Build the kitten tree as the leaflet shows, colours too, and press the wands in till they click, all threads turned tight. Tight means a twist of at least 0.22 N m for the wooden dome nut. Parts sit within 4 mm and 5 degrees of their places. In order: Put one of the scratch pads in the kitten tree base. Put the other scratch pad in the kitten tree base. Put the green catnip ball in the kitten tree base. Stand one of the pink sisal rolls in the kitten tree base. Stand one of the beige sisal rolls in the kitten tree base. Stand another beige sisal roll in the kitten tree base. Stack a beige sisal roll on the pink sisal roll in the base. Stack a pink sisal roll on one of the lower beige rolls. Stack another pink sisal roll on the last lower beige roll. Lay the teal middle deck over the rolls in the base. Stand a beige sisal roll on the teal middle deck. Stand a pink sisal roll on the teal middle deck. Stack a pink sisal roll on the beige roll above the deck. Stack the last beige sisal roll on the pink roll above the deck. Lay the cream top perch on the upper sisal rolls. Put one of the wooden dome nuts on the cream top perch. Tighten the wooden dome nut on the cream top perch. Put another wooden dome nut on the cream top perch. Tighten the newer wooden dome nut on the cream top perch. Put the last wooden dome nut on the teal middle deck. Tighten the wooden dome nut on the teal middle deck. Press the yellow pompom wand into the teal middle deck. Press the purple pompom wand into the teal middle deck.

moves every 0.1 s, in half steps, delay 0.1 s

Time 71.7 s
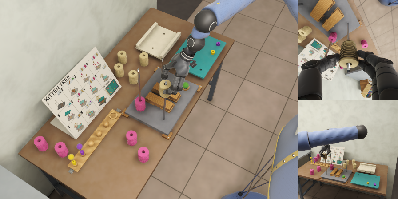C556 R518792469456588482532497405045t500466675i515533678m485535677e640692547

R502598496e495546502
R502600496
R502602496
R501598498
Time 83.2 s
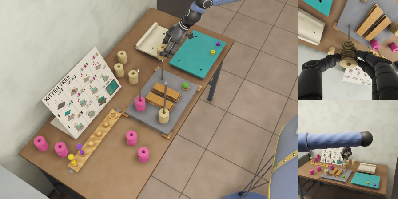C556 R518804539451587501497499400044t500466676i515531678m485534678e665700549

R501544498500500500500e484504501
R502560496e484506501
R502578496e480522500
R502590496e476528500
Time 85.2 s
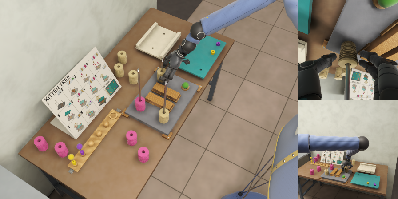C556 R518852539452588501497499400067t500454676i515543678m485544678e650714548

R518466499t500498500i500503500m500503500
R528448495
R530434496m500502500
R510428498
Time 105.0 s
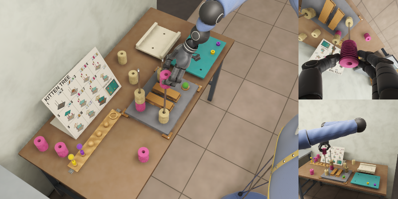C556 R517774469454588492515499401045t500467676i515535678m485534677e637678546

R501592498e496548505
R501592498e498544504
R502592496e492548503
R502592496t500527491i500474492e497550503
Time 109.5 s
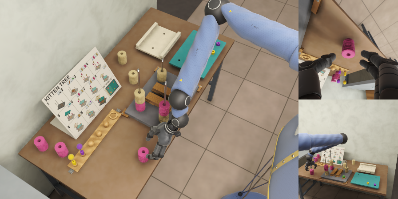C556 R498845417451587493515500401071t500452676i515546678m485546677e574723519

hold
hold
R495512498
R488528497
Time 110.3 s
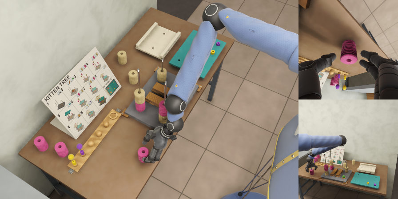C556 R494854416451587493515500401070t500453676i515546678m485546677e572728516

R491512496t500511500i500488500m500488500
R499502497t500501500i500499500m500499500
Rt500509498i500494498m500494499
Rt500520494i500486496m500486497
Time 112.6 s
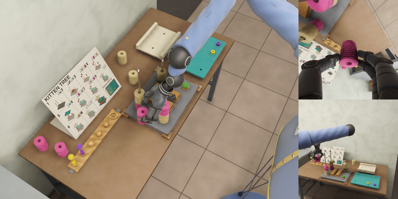C556 R492806446451587492515499401046t500466676i515534678m485534678e597695535

R516430580
R517434583
R520442586
R524450592e592484525
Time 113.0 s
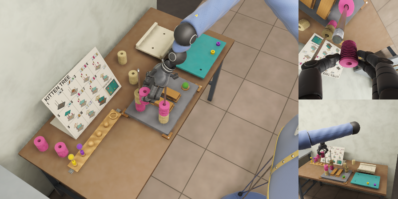C556 R494793462451587492515499401046t500466676i515534678m485534678e615688541

R527460594e591490522
R528468597e592500520
R532480598e589510517
R532490598e580514512
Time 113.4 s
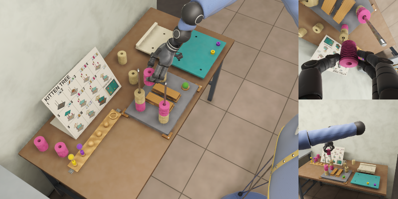C556 R500783486451587492515499401046t500466676i515534678m485534678e634686546

R531496600e581516511
R534502599e572516506
R535508597e568518505
R533512596e558516502
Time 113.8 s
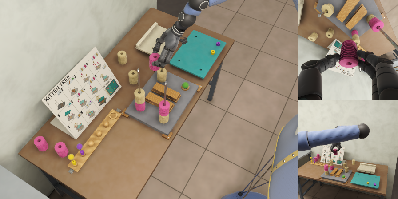C556 R508783508451587492515499401046t500466676i515534678m485534678e651689548

R533524596e556518502
R532530594e550518501
R529540581e535522501
R523544565e522518501
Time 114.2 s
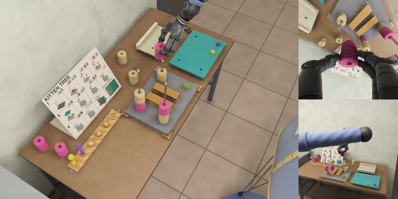C556 R515788530451587491515499401046t500466676i515534678m485534678e663692549

R514538537e513514501
R508524512e506508501
R503510499
R502504496
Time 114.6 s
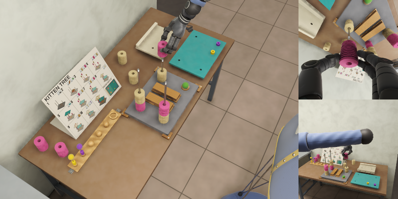C556 R518797540451587491515499401046t500466676i515534678m485534678e666695549

R501502498
hold
hold
R502496496
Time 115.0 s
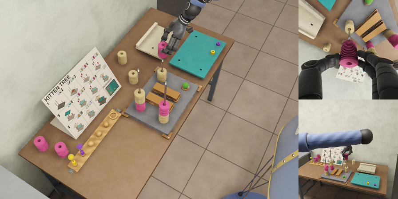C556 R518798540451587492515499401046t500466676i515534678m485534678e666695549

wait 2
R502512496
R500528496
R500538496
R502542496
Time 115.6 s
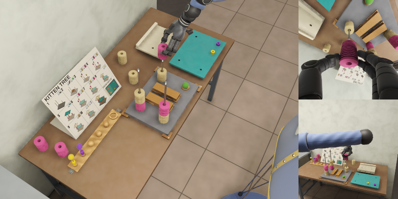C556 R518802540451587492515499401046t500466676i515534678m485534678e665696549

R502546496500500500500
R502550496
R502566496500500500500e478514501
R502580496
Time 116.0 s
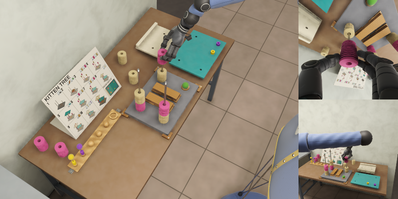C556 R518813540451587492515499401046t500466676i515534678m485534678e662699549

R501574498
R502560496t500521494i500483496m500482496
R501538498t500507498i500494499m500494499
R502522496t500499500i500501500m500501500
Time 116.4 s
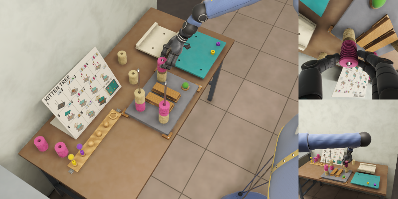C556 R518829540452587491515498401046t500465676i515534678m485534678e657703549

R502508496t500498500i500502500m500502500
Rt500497500i500503500m500503500
Rt500497500i500504500m500504500
Rt500492500i500508500m500508500
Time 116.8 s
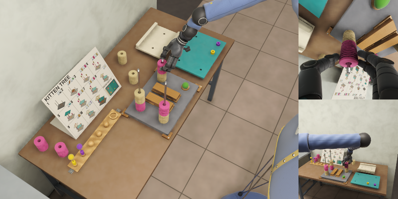C556 R518833540451587492515499401051t500463676i515536678m485537678e656705549

Rm500506500
Rt500495501
hold
hold
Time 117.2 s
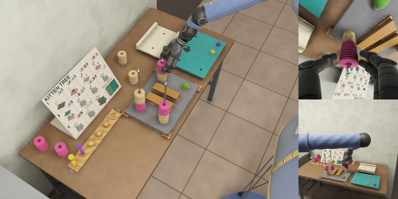C556 R518833540451587492515499401066t500455676i515543678m485543678e656705549

R509482500
R520464500t500497500i500503500m500503500
R532444502500498500500
R541434506501496498500e548480500
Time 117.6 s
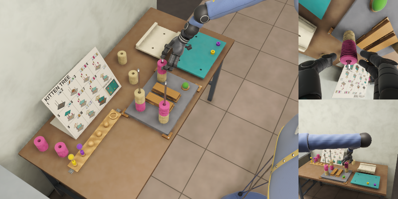C556 R521828540451587492515499401068t500454677i515545678m485545678e660704549

R561442517505490494500t500499500e552478497
R579458529509482491500
R588480538511476490500
R595500543514474489500
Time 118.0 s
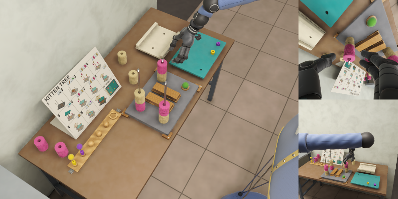C556 R535818545456589491524503403071t500452677i515546678m485546678e673700548

R596512546514472489500
R594516545516472490500
R594520545518470489500
R593522542519470491500
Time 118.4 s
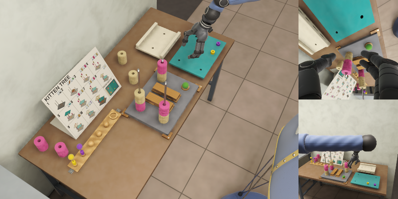C556 R553820554463593493542510410071t500452677i515546678m485546678e686701546

R590526543519470491500
R590528543521470492500
R586532542520470494500
R586536542520472496500
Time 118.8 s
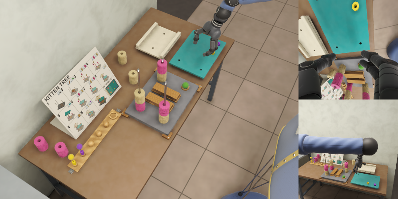C556 R576827566470595499565520427071t500452677i515546678m485546678e698703543

R585540545521472498500
R583544545521472498500
R582548546520472500500e545512479
R574552545519476502500
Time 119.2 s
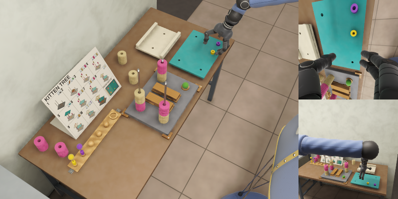C556 R592836575471595505578527444071t500452677i515546678m485546678e710704539

R560558541516478503500
R545560532513482501500
R522544519510488502500
R506524507506494501500
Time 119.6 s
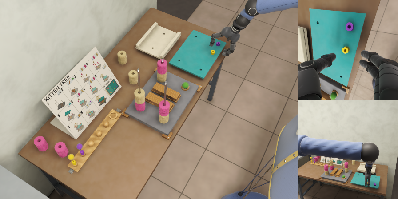C556 R606851585468594511586534463071t500452677i515546678m485546678e715705537

R499510502
R498506499502500501500
R501502498
R502500496
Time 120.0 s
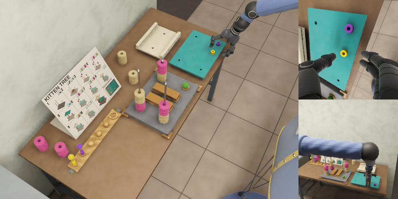C556 R605854586467594512587535465071t500452677i515546678m485546678e713705538

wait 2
R501496498
hold
R501498498
R498506499
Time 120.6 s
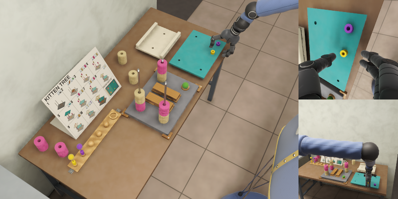C556 R606854586467594512587535465071t500452677i515546678m485546678e713705538

R493518501
R488530503
R485534504t500504500i500496500m500496500
R488530501t500505500i500495500m500495500
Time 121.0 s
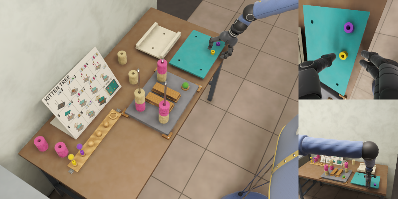C556 R603860587467594512587535465071t500452677i515546678m485546678e708706540

R494520499t500505500
R498508499t500505500i500495500m500495500
Rt500505500i500495500m500495500
Rt500505500i500495500m500495500
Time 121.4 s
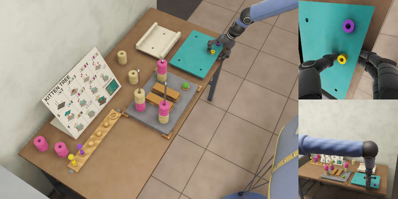C556 R602864587467594512587535465060t500458677i515541678m485541678e702707542

Rt500505500i500501500m500495500
Rt500505500m500495500
Rt500500499m500500501
Rt500510497i500490498m500492498
Rt500521494i500481496m500483496
Rt500530490i500475494m500477493
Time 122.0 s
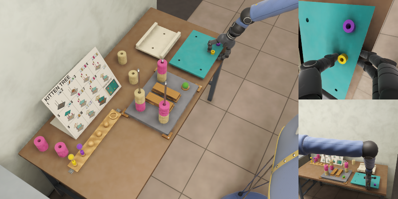C556 R602864587467594512587535465054t500462676i515541678m485537678e702707542

hold
Ri500476495m500477494
hold
Rt500529491
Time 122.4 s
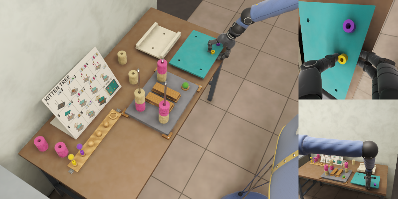C556 R602864587466593513587536465050t500464676i515538678m485535677e703707541

hold
hold
hold
hold
R499494497502500501500
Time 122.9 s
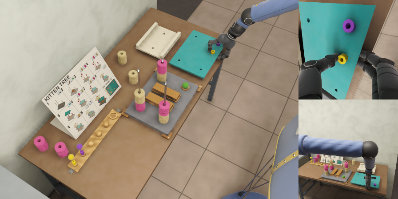C556 R602864587466593513586537465049t500464676i515537678m485534678e703707541

R496490498503500508500
R496488500504498515500
R494486504505498518500
R494486504506500520500t500524493i500481495m500479494
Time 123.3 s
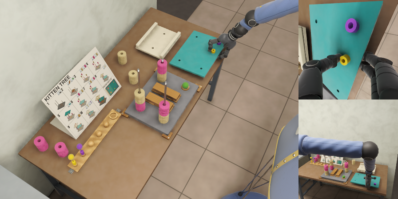C556 R600862588456589516582546467033t500473674i515529676m485527676e707706540

R490486502508500521500
R488484503507500523500t500521493i500482496
R488486503507500523500
R489488504507502523500t500520493i500485497m500484496
